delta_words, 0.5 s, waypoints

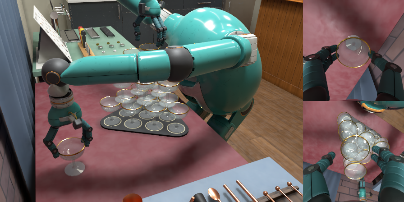R -8 258 932, 0 100 -1, 79 0 -62, 90, tips 0 -55 146, 12 52 147, -12 52 147. L -233 478 572, 0 100 0, -77 0 -64, 72, tips 0 45 146, 12 -44 147, -12 -44 147. Base. Camera 1290, 1 49 87, 100 -1 0

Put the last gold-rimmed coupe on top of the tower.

R left 69 down 2 away 63 cw 2 open 3t500499500i500501500m500501500 L right 30 up 43 away 11 close 16t500492499i500507499m500509499
